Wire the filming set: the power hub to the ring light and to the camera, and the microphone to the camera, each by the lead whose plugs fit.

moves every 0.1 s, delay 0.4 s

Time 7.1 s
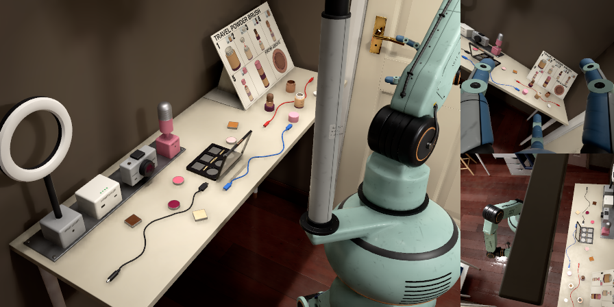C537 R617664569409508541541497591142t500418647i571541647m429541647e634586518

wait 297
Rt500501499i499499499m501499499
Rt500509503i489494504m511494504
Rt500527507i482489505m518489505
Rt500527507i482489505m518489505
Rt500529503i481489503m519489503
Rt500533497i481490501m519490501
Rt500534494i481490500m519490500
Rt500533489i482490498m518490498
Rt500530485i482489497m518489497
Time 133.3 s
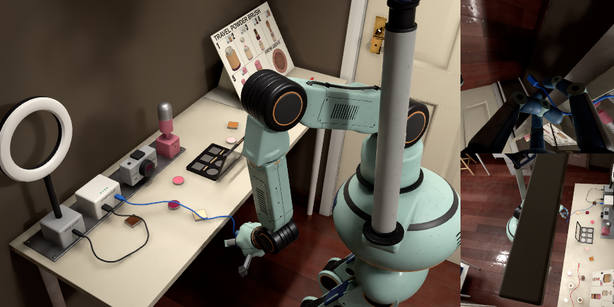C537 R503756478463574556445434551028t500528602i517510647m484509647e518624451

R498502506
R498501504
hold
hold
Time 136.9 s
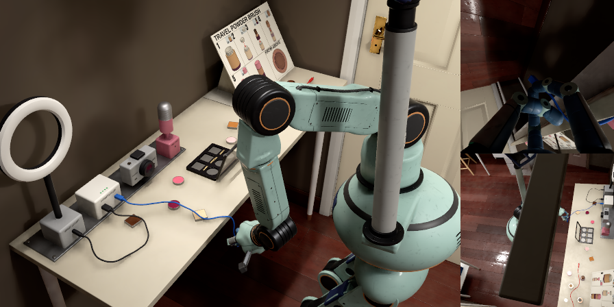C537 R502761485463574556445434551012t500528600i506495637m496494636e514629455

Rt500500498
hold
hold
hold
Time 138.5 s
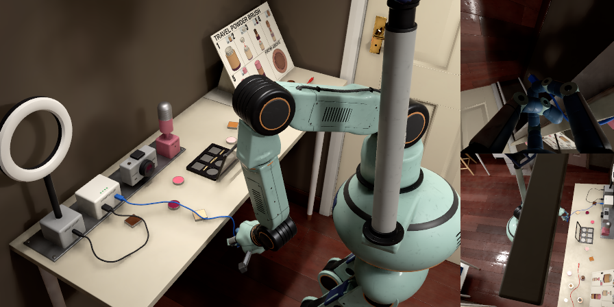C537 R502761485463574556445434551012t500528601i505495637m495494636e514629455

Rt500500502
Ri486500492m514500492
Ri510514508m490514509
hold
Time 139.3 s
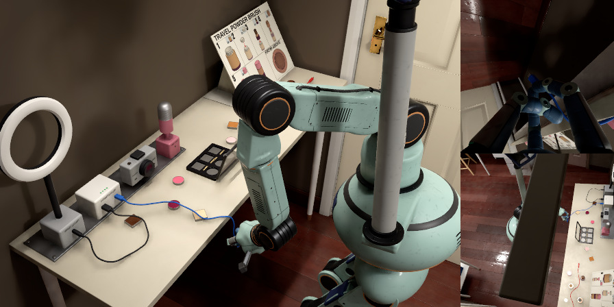C537 R502761485463574556445434551018t500528602i511505643m490504642e514629455

hold
Rt500500501
Rt500500502
Rt500500502
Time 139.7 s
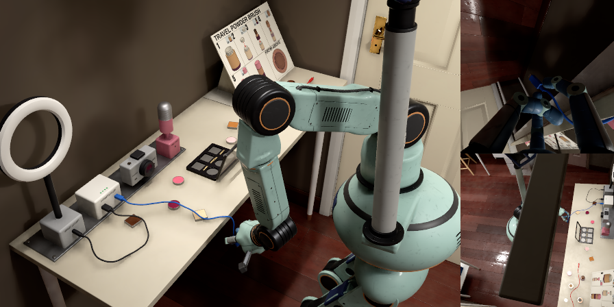C537 R502761485463574556445434551028t500528600i517509647m484510646e514629455

hold
hold
hold
hold
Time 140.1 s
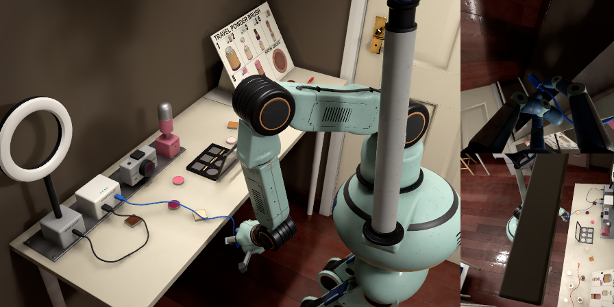C537 R502761485463574556445434551029t500528602i517509647m483510646e514629455

hold
hold
hold
hold
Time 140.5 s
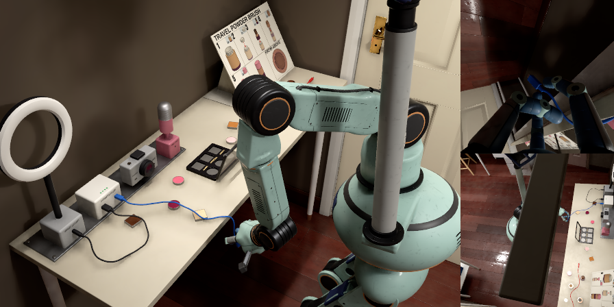C537 R502761485463574556445434551029t500528602i517509647m483510646e514629455

hold
hold
hold
hold
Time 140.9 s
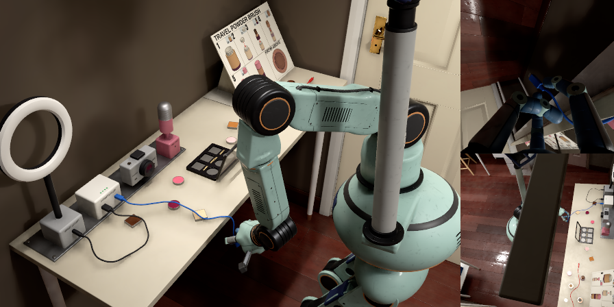C537 R502761485463574556445434551029t500528602i517509647m483510646e514629455

hold
hold
hold
hold
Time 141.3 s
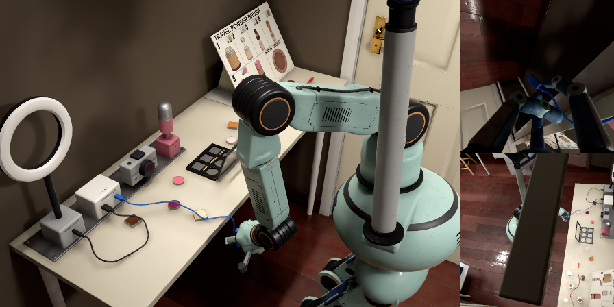C537 R502761485463574556445434551029t500528602i517509647m483510646e514629455

hold
hold
hold
hold
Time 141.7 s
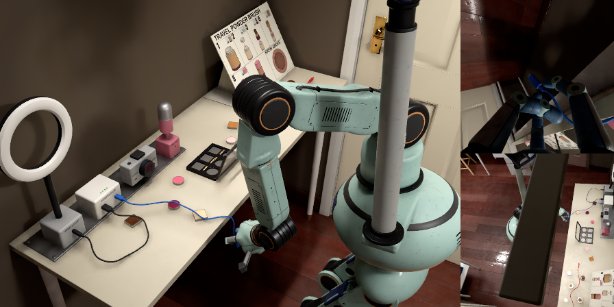C537 R502761485463574556445434551029t500528602i517509647m483510646e514629455

hold
R499500501
R498500501
R498499501
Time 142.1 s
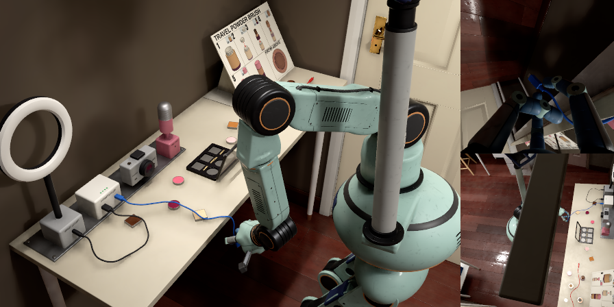C537 R502761485463574556445434551029t500528602i517509647m483510646e514629455

hold
hold
hold
hold
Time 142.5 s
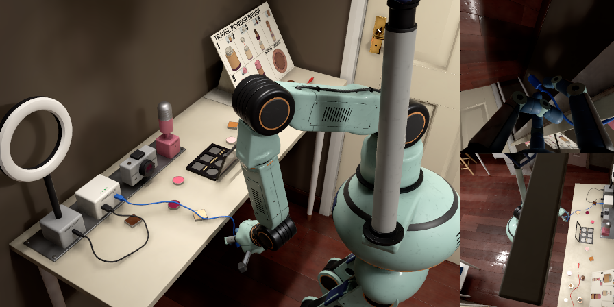C537 R502761485463574556445434551029t500528602i517509647m483510646e514629456

hold
hold
hold
hold
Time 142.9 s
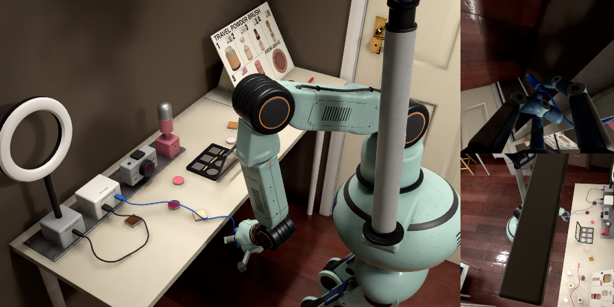C537 R502761485463574556445434551029t500528602i517509647m483510646e514629456

hold
hold
Ri498499500m502499500
Ri485492493m514492494
